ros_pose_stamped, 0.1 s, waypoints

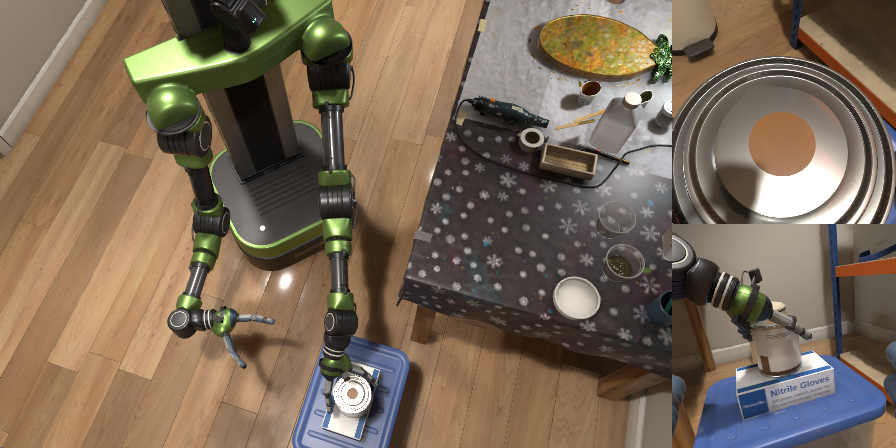R 585 -308 458, 86 51 -1, 51 -86 -5, 126, tips 0 -75 146, 12 74 147, -12 74 147. L 840 -125 397, 70 5 -71, 6 -100 -1, 126, tips 0 75 145, 12 -74 146, -12 -74 147. Camera 1099 -182 2097, -41 14 -90, 45 89 -7
right_pose: {position: {x: 0.5852, y: -0.3077, z: 0.4577}, orientation: {x: -0.690, y: -0.170, z: -0.674, w: 0.203}}
right_gripper: {position: 0.1261}
right_thumb: {thumb_x: 0.0000, thumb_y: -0.0748, thumb_z: 0.1456}
right_index: {index_x: 0.0115, index_y: 0.0737, index_z: 0.1467}
right_middle: {middle_x: -0.0115, middle_y: 0.0736, middle_z: 0.1467}
left_pose: {position: {x: 0.8396, y: -0.1251, z: 0.3971}, orientation: {x: -0.924, y: -0.028, z: -0.382, w: 0.015}}
left_gripper: {position: 0.1261}
left_thumb: {thumb_x: 0.0000, thumb_y: 0.0749, thumb_z: 0.1453}
left_index: {index_x: 0.0115, index_y: -0.0739, index_z: 0.1464}
left_middle: {middle_x: -0.0115, middle_y: -0.0741, middle_z: 0.1467}

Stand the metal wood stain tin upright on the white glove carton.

right_pose: {position: {x: 0.5853, y: -0.3075, z: 0.4585}, orientation: {x: -0.689, y: -0.173, z: -0.674, w: 0.203}}
left_pose: {position: {x: 0.8320, y: -0.1257, z: 0.4207}, orientation: {x: -0.923, y: -0.029, z: -0.383, w: 0.014}}
left_thumb: {thumb_x: 0.0000, thumb_y: 0.0749, thumb_z: 0.1454}
left_index: {index_x: 0.0115, index_y: -0.0738, index_z: 0.1465}
left_middle: {middle_x: -0.0115, middle_y: -0.0736, middle_z: 0.1466}
